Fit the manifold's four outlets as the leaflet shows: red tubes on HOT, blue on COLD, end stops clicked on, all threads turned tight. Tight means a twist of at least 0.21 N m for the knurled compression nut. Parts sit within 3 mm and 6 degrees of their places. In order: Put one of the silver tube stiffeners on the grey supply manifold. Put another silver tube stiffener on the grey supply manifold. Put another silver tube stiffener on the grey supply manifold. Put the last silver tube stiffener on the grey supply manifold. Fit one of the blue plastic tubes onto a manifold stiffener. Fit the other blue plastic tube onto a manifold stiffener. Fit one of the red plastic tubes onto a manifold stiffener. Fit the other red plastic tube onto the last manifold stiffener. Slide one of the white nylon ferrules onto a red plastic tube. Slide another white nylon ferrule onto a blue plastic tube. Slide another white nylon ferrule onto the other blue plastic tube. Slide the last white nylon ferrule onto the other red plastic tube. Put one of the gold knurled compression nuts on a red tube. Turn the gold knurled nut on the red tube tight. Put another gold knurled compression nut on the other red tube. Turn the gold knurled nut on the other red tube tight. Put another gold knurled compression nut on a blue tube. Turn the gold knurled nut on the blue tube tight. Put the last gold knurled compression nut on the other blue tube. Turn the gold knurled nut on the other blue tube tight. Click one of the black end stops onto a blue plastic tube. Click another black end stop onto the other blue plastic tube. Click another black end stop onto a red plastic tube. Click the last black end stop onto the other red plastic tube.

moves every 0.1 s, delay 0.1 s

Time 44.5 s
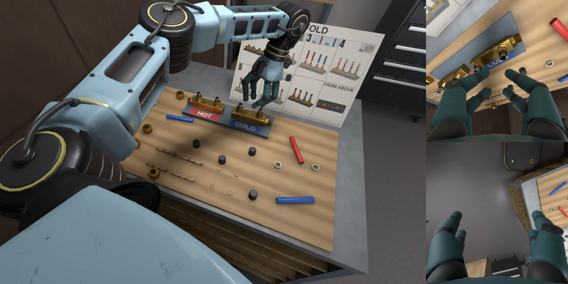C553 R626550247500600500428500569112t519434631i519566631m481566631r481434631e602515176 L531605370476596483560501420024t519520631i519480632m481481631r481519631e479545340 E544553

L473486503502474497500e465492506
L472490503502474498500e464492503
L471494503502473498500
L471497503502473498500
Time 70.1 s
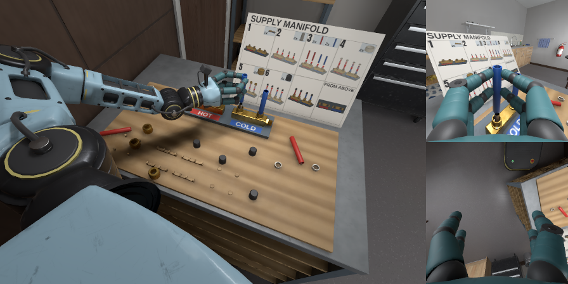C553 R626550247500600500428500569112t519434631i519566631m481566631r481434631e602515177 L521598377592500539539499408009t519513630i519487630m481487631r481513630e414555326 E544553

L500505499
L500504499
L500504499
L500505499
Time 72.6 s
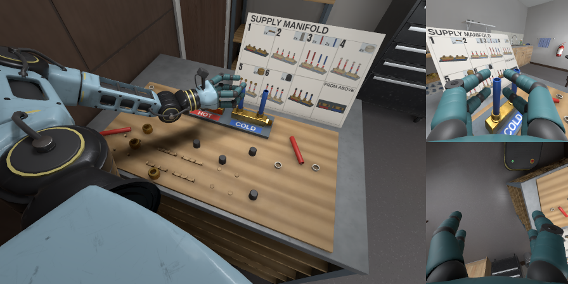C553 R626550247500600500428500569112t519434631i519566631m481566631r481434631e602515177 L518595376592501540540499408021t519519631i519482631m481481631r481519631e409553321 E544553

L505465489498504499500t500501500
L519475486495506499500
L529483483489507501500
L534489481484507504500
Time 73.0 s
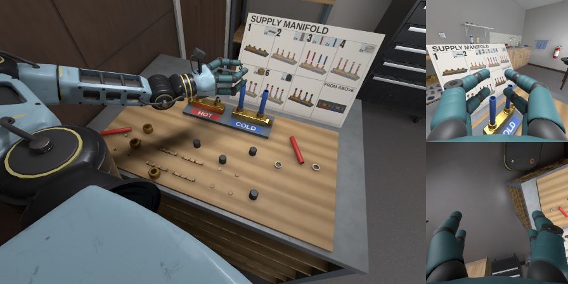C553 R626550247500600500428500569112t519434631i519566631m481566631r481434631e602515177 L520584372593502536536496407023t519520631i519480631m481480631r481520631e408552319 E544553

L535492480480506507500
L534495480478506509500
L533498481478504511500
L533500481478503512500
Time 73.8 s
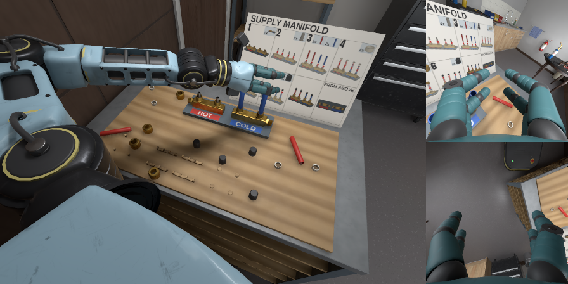C553 R626550247500600500428500569112t519434631i519566631m481566631r481434631e602515177 L542584361591535520534462414023t519520631i519480631m481480631r481520631e420552330 E544553

L528513485482496517500
L526515485483495518500
L524517486484493519500
L522519487484492519500
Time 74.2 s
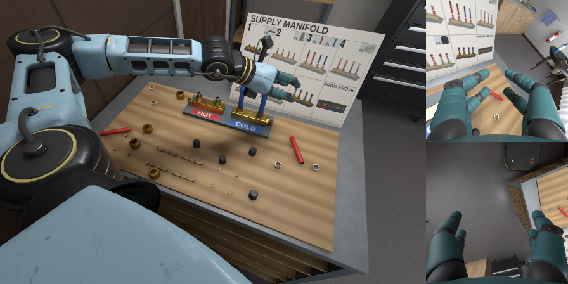C553 R626550247500600500428500569112t519434631i519566631m481566631r481434631e602515177 L550589357582555514545453424023t519520631i519480631m481480631r481520631e431552337 E544553

L520520489485491519500
L519521490486490519500
L517521491487488519500
L515522492488487519500
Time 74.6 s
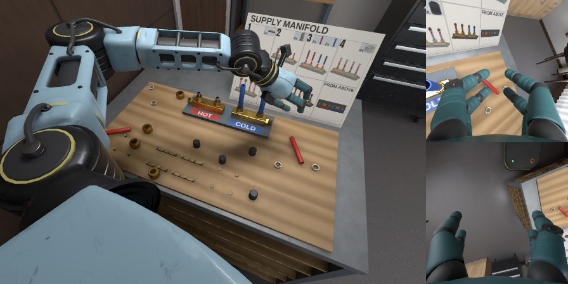C553 R626550247500600500428500569112t519434631i519566631m481566631r481434631e602515176 L557596353567573511562452438023t519520631i519480631m481480631r481520631e445551342 E544553

Re500500500 L513522492489486519500e546494507
L512522493490486519500
L511522494491485519500
L510521495491484518500
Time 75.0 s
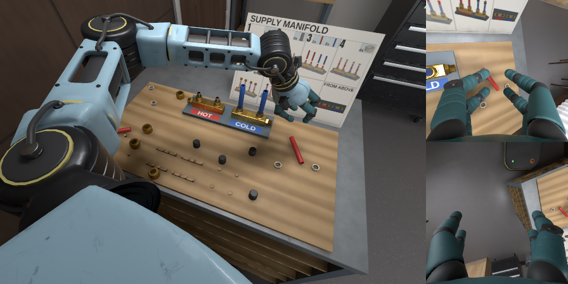C553 R626550247500600500428500569112t519434631i519566631m481566631r481434631e602515176 L561604351549587509579460454023t519520631i519480631m481480631r481520631e459550343 E544553

L508521495492483518500
L507521495492483517500
L506521496493483517500
L506521497493482516500
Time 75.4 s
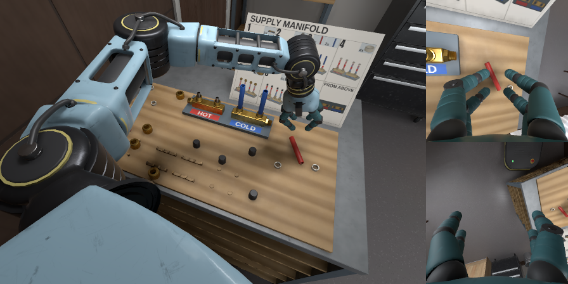C553 R626550247500600500428500569112t519434631i519566631m481566631r481434631e601515176 L563611350529595508593474473023t519520631i519480631m481480631r481520631e472550342 E544553

L506521497494481516500
L505522497494481515500
L504524497494482514500
L503525498495485512500
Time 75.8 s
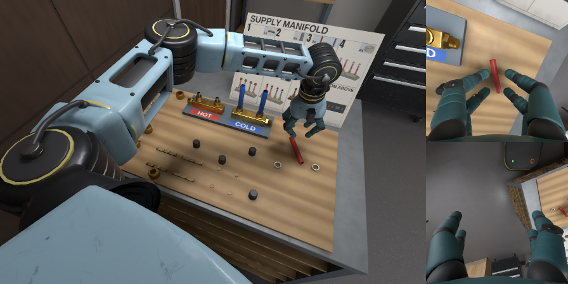C553 R626550247500600500428500569112t519434631i519566631m481566631r481434631e601515176 L565617349513599505599487491023t519520631i519480631m481480631r481520631e481551340 E544553

L502523499496488509500
L501521499497492506500
L500514499
hold
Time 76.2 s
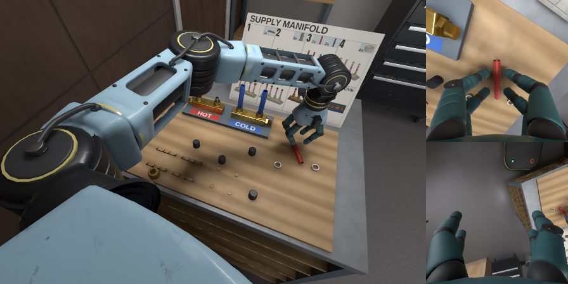C553 R626550247500600500428500569112t519434631i519566631m481566631r481434631e601515176 L565626349500600500600500507023t519520631i519480631m481480631r481520631e491556336 E544553

hold
hold
hold
hold
hold
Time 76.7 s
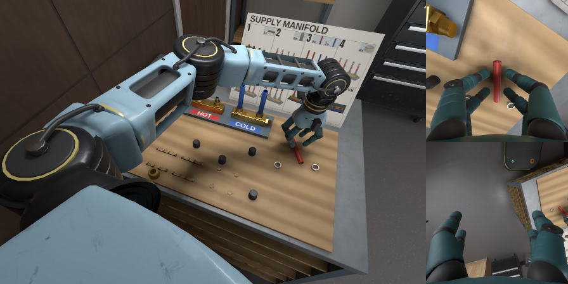C553 R626550247500600500428500569112t519434631i519566631m481566631r481434631e601515176 L566627349500600500600500508023t519520631i519480631m481480631r481520631e491556336 E544553

L498499500
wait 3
L499505501
L499510501
L499515500
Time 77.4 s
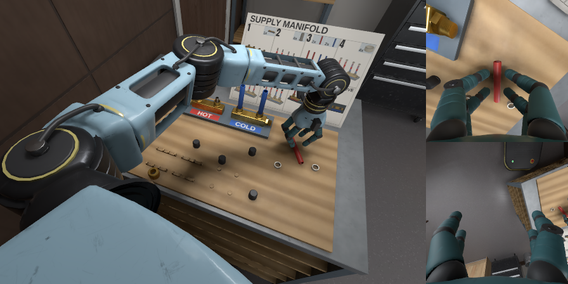C553 R626550247500600500428500569112t519434631i519566631m481566631r481434631e601515176 L565628349500600500600500508023t519520631i519480631m481480631r481520631e491557335 E544553

L499515500
L499513499
L499510500
hold
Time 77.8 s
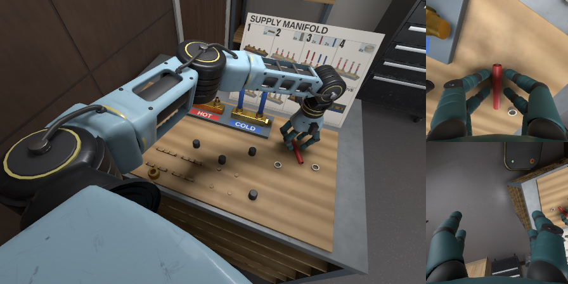C553 R626550247500600500428500569112t519434631i519566631m481566631r481434631e601515176 L566632349500600500600500508023t519520631i519480631m481480631r481520631e492559335 E544553

hold
hold
hold
L498500499500501500500t500496500i500504500m500505500r500496500
hold
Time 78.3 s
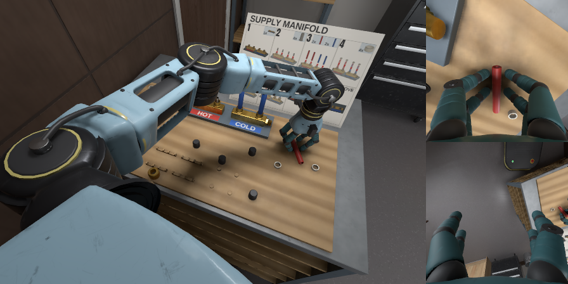C553 R626550247500600500428500569112t519434631i519566631m481566631r481434631e601515176 L566633349500600500600500508023t519520631i519480631m481480631r481520631e492559335 E544553

Lt500496500m500505500r500496500
Lt500496500i500504500m500505500r500496500
Lt500496500m500505500r500496500
L499499500t500496500i500504500m500502500r500496500
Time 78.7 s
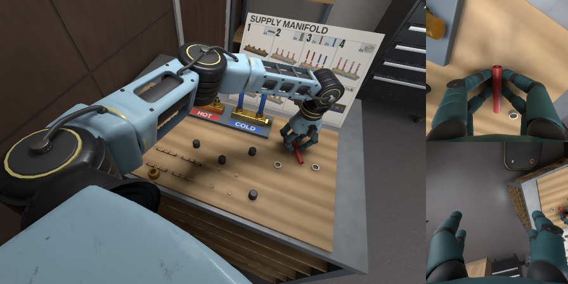C553 R626550247500600500428500569112t519434631i519566631m481566631r481434631e601515176 L566634349500600500600500507015t519515631i519484631m481485631r481515631e492559335 E544553

Lt500498499i500504499m500505498r500496499
L499497500t500494497i500511496m500512495r500489496
L498487500501501499500t500489495i500518492m500519491r500482492
L497473501502503497500t500489495i500518491m500519491r500481491
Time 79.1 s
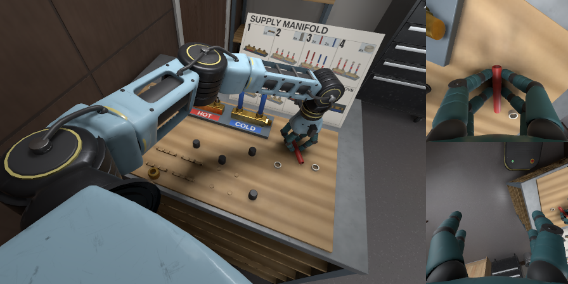C553 R626550247500600500428500569112t519434631i519566631m481566631r481434631e601515176 L565633349500600500600500507010t519513630i519486631m481487631r481514631e492559335 E544553

L494455502504505494500
L490442504505508492500i500517492
L486438506506508491500
L483442508506508490500
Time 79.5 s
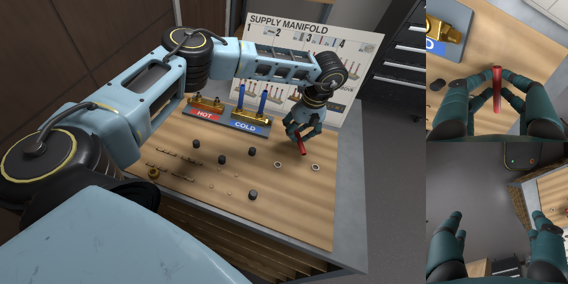C553 R626550247500600500428500569112t519434631i519566631m481566631r481434631e601515176 L564620350506600504600494501010t519513630i519487630m481487631r481513631e487554338 E544553

L483450509506508489500
L483458510505509486500
L483466509505511483500e452489507
L482471509506513481500e447494505
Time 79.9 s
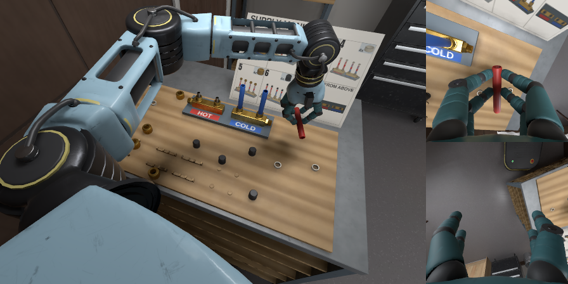C553 R626550247500600500428500569112t519434631i519566631m481566631r481434631e601515176 L559603354523597510597478489010t519513630i519487630m481487631r481513631e470546343 E544553

L482475508507513479500
L481477508507513478500
L481479509508512477500
L479480510509511477500
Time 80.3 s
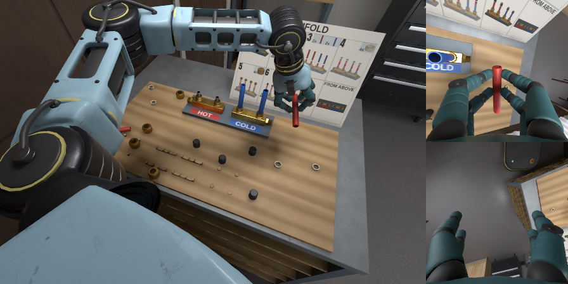C553 R626550247500600500428500569112t519434631i519566631m481566631r481434631e602514176 L554595356546588513587458474010t519513630i519487630m481487631r481513631e452546343 E544553

L477481511510509477500
L475481512511508478500
L473483512513507478500
L472484513515507478500
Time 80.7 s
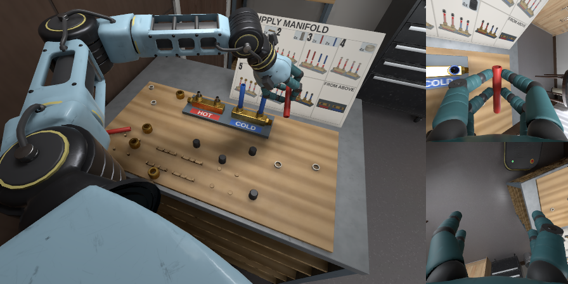C553 R626550247500600500428500569112t519434631i519566631m481566631r481434631e602514177 L548588360567572517571443460010t519513630i519487630m481487631r481513631e435549338 E544553

L470486514516505479500
L469487515518504480500
L467490515519503482500
L466492516521503484500
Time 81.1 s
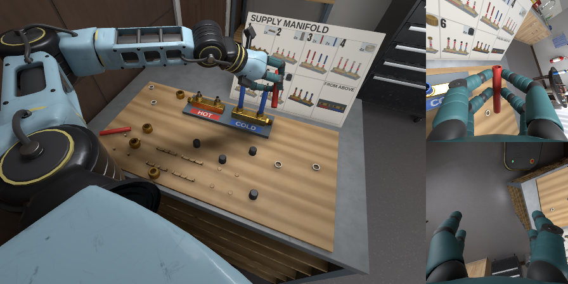C553 R626550247500600500428500569112t519434631i519566631m481566631r481434631e602514177 L539584366582551525555437445010t519513630i519487630m481487631r481513631e420551330 E544553

L465494516522502486500
L465497517524501487500
L465500516524501489500
L465502516525501491500
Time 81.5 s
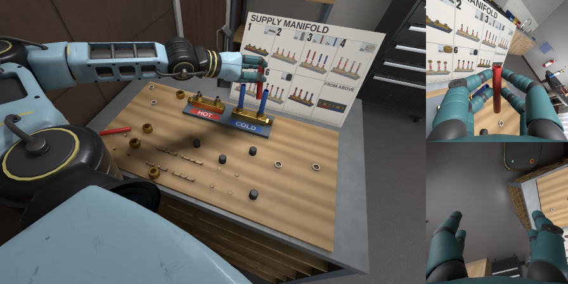C553 R626550247500600500428500569112t519434631i519566631m481566631r481434631e602514177 L528582371589531533546446429010t519513630i519487630m481487631r481513631e410551322 E544553

L465505516526500493500
L466506516526500494500
L467509515527500495500
L468511515527500496500
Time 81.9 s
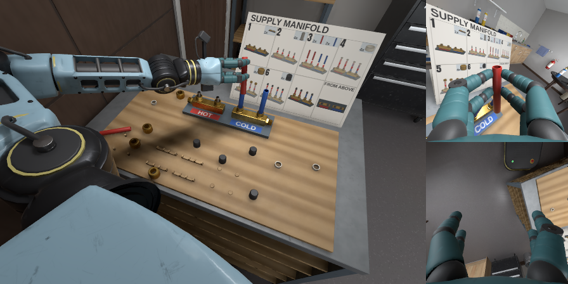C553 R626550247500600500428500569112t519434631i519566631m481566631r481434631e602514177 L518584377591514539542465416010t519513630i519487630m481487631r481513631e406551317 E544553

L469514514526501498500
L470516514525501499500
L471520513522500501500e504500506
L473523513519500502500e506500508
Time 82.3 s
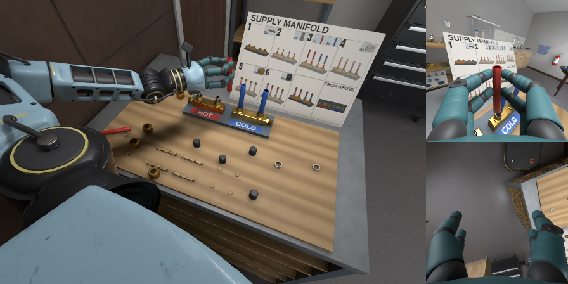C553 R626550247500600500428500569112t519434631i519566631m481566631r481434631e602514177 L508588382591501541541488409010t519513630i519487630m481487631r481513631e406551316 E544553

L479524511513499503500
L485522508507499503500
L492515504
L495508501
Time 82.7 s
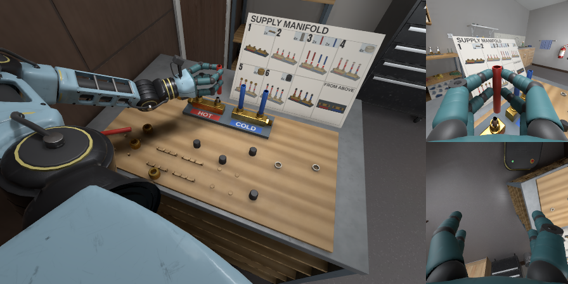C553 R626550247500600500428500569112t519434631i519566631m481566631r481434631e602515177 L503595385591499541541499409010t519513630i519487630m481487631r481513631e407551318 E544553

L498503500500499501500
hold
hold
L500499499
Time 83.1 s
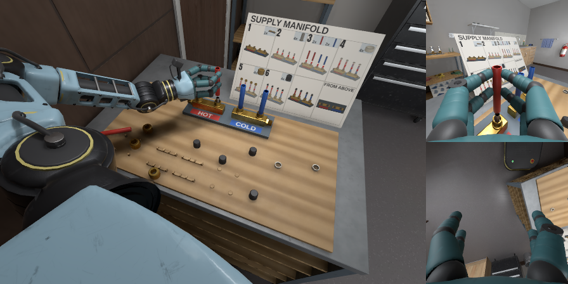C553 R626550247500600500428500569112t519434631i519566631m481566631r481434631e602515177 L502597385591500542542500409010t519513630i519487630m481487631r481513631e408552319 E544553

hold
L500502499500500501500
L500504499
L500506499
L500506499
L500505499
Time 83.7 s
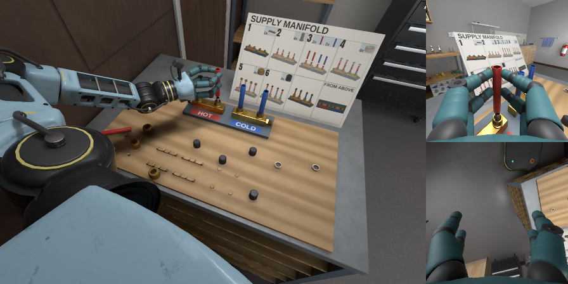C553 R626550247500600500428500569112t519434631i519566631m481566631r481434631e602515177 L502598385591501542542500409010t519513630i519487630m481487631r481513631e408552319 E544553

L500504499
L500504499
L500505499
L500507499
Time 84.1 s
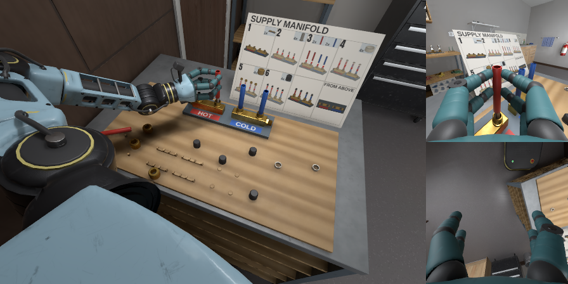C553 R626550247500600500428500569112t519434631i519566631m481566631r481434631e602515177 L502600385591501542542500409010t519513630i519487630m481487631r481513631e409552320 E544553

L499509499
L499510499
L499510499
L500509499
